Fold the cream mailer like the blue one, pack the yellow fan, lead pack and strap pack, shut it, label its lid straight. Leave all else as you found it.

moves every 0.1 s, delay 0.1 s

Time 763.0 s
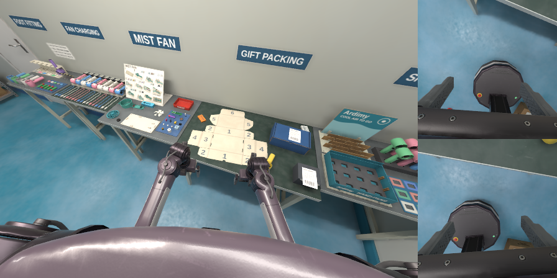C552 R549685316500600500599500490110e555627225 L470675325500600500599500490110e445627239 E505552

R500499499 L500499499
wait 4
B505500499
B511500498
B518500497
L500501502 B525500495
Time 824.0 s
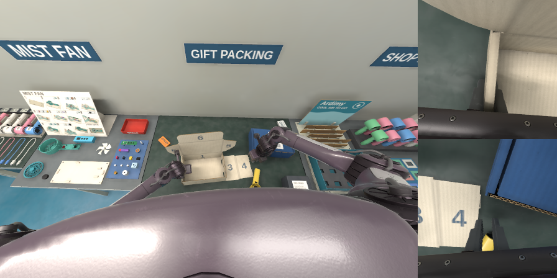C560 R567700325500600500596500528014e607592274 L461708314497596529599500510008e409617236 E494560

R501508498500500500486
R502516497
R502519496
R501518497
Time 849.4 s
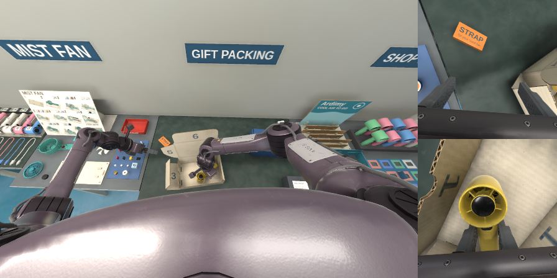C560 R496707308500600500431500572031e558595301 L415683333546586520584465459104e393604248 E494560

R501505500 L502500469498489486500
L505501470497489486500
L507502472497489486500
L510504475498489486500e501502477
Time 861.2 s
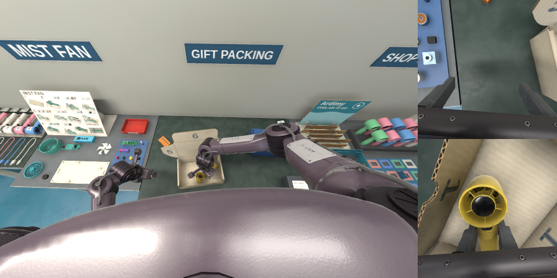C560 R495706307501600500437500577031e557596302 L419683305505596527597502476105e435619206 E494560

R495500493501518500500 L493499551498513501500
R495500493501518501500 L498499552498513501500
R495499491500517501500 L500499552498513501500
R495499492500517500500 L503500552499512501500
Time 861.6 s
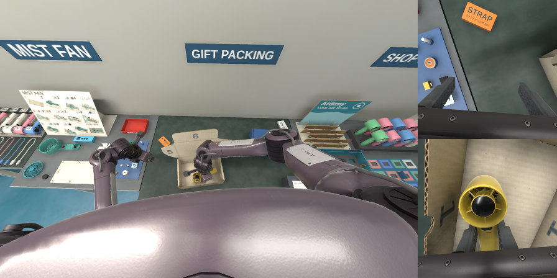C560 R492706304500600501460499592031e558599298 L416683328510597522590501456105e429623232 E494560

R494500492500517500500 L506501552499512501500
R495502493500515500500 L510505550499513500500
R497503495500511500500 L514512547499513500500
R499502497500506500500 L515526536499511501500
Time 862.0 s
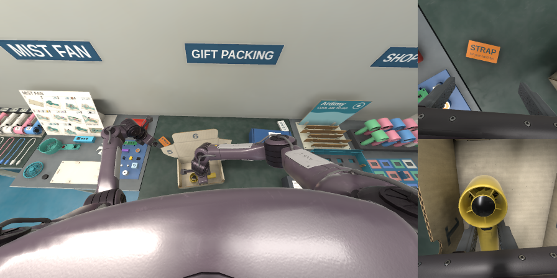C560 R490707301501600500483500599031e557603295 L419685351514598518579500439105e422617256 E494560

L513537525500508501500
L509538513501505501500
R501499498 L505531505
L503517500
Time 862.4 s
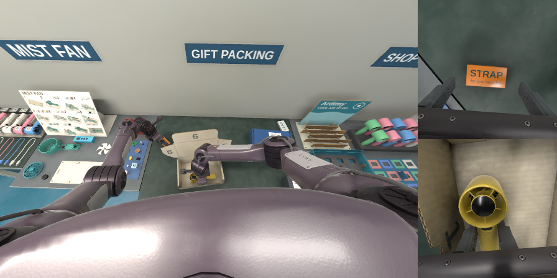C560 R489708300501600500487500599031e556603293 L423700361514598515572500431105e422608273 E494560

hold
L502499498500500500500
hold
hold
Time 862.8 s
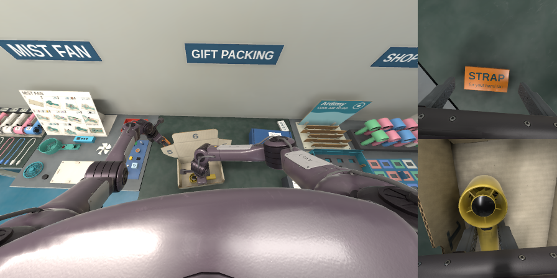C560 R489708300501600500486500599031e556604294 L424703361514598515572500431105e423606276 E494560

hold
hold
L502498498
L502497497
hold
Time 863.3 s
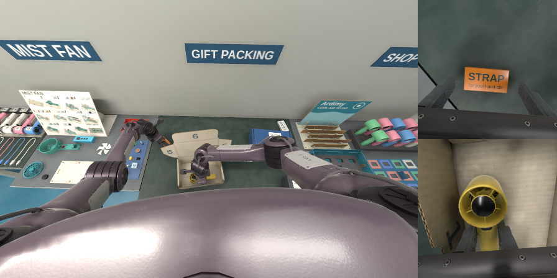C560 R489708300501600500486500599031e556604294 L424703361514598515572500431105e423606276 E494560

hold
hold
R501500499500500501511 L501505499
L501510500500499500500
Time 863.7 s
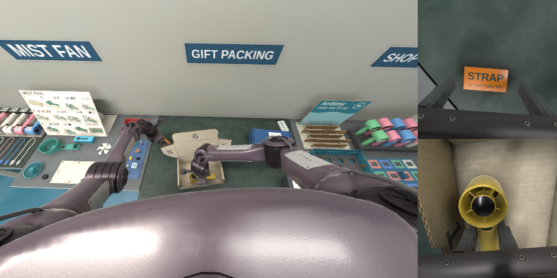C560 R489708300500600500486500599031e556604294 L424703361514598515572500431105e423607276 E494560

L502512501
L502511501e510484521
L502506499
hold
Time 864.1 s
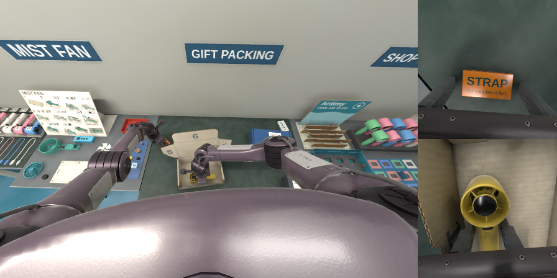C560 R489708300500600500486500599042e557603294 L424709362514598515573500431105e426602282 E494560

R501499499
hold
L501497497
hold
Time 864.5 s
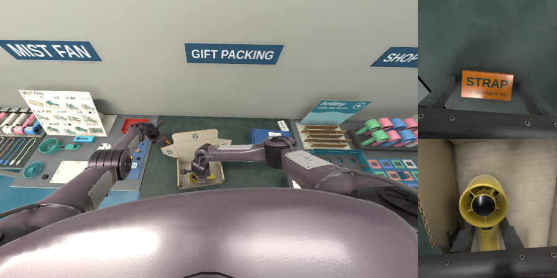C560 R489708300500600500486500599042e557604294 L424709362514598515573500431105e426601283 E494560

hold
hold
hold
L502496496
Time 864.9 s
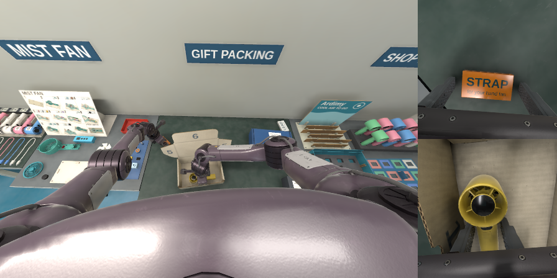C560 R489708300500600500486500599042e557603294 L424709362514598515573500431105e426601283 E494560

hold
hold
L501497498
hold
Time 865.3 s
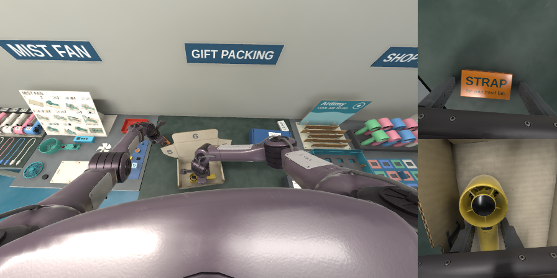C560 R489708300500600500486500599042e557603294 L424709362514598515573500431105e426602282 E494560

hold
hold
hold
hold
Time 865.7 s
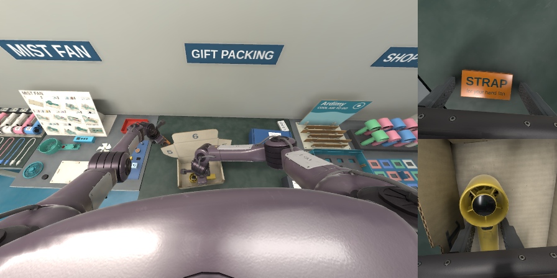C560 R489708300500600500486500599042e557603294 L424709362514598515573500431105e426602282 E494560

hold
hold
hold
hold
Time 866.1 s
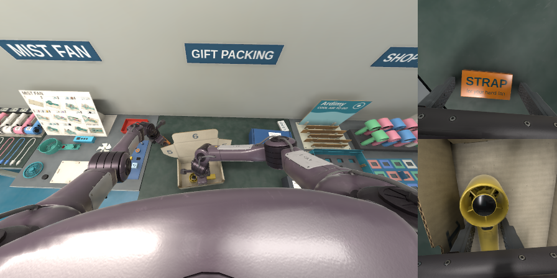C560 R489708300500600500486500599042e557603294 L424709362514598515573500431105e426602282 E494560

R501486499500502500500e502495505 L501497498500500500497
R501471499501503500500e507491508 L501497498500500500496
R501458500501504501500e511490509
R503452499501506501500e514490508
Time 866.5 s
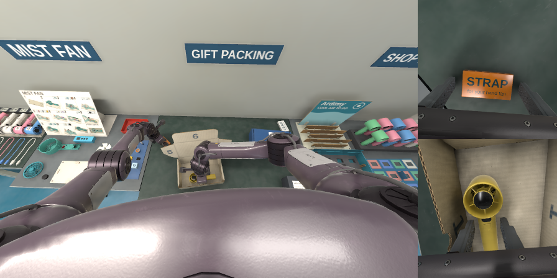C560 R489699300500600501489499599042e559602295 L424709362514598515573500431105e426601283 E494560

R511457501502510502500 L501498496
R520469502502514503500 L501497497500500500497
R527483504502517504500
R530494504502518504500 L502497498501500500497
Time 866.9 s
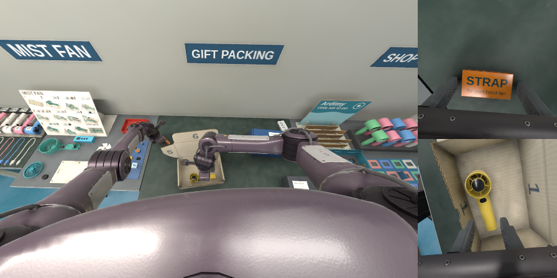C560 R495683301496600504507496600042e569598297 L424709362514598515573500431098e426601283 E494560

R531499505503518504500
R529500504503518504500 L501498496500500501497
R528500504503518504500
R528500504503518504500 L500496498500500500497
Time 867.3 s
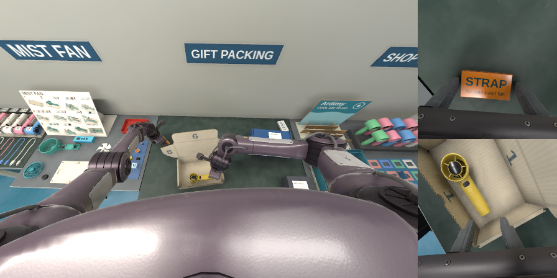C560 R507682303492599510534493594042e585596291 L424709362514598515573500431092e426602282 E494560

R528500504503518504500 L498486497500499500500
R527499505503517504500 L496475494500498500497
R527499504503517504500e526487486 L492466486500497499500
R527499503503518504500 L490460480500495499497e484517467
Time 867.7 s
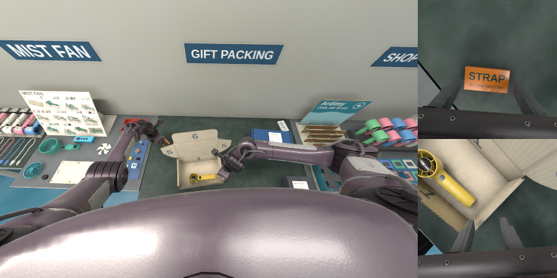C560 R521682306490598518561492579042e602591282 L422700359514598515574500433086e421609272 E494560

R527500504503518504500 L487465470500493500500
R527500504503518504500 L486474461500491500497
R528500505503518504500 L485480456500490500500
R528499504503517504500 L485483455500490500497
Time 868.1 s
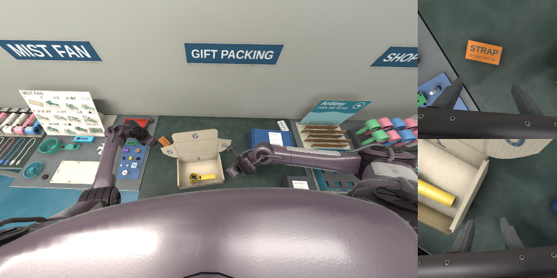C560 R532682308490596524579493561042e609587276 L417688347512598517581501442080e417615258 E494560

R528499504503517504500 L485486454499490499500
R528500505503517504500 L485489453499490499497
R529500505503518504500 L486492452500490500500
R528500505503518504500 L487494451500490500497
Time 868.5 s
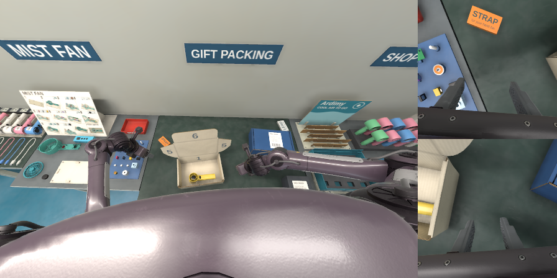C560 R544682311491595531593496538042e617581269 L410682327509598519589501454074e419620241 E494560

R524499503502514504500 L487496451499490499500
R519499502502511503500 L488498451499490499497
R510500502 L488498452500490500500
L487498452500490500497e495489453
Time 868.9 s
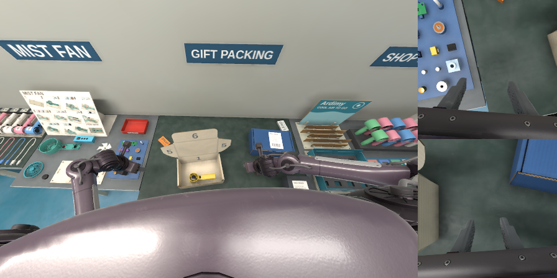C560 R554682313493593536598500518042e621575264 L405681306506598520595500469068e423622223 E494560

R500499499 L487498452500490500500e482479449
L488498453500491500497e480474450
L490498461500492500500e491479461
L493498471500494500497
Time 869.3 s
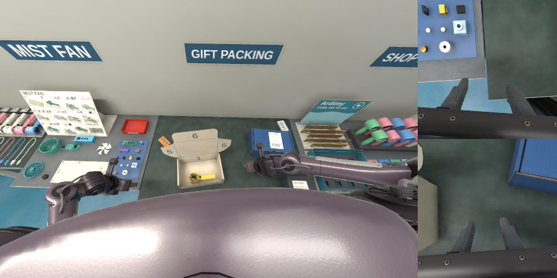C560 R554682313493593536598500518042e621575264 L400680286503598521599501483062e418614201 E494560

L497499485
L500500495500499500497
hold
L500500499500500500497
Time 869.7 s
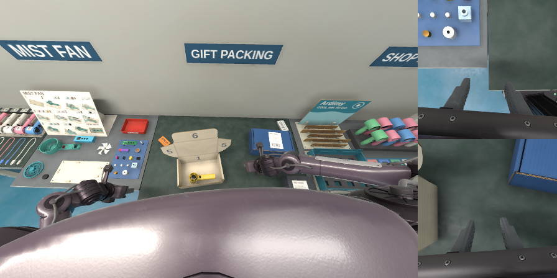C560 R554682313493593536598500518042e621575264 L398679281502598521599501487056e419610194 E494560

hold
L500500499500500500497
R499500498 L500499499
R499500498 L500499499500500500497
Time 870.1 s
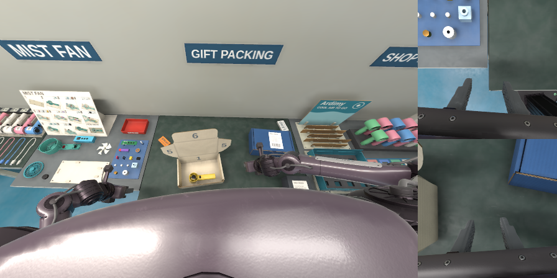C560 R554682313493593536598500518042e621575264 L398679281502598521599501487050e419610194 E494560

hold
L500500499500500500497
hold
L500500499500500500497
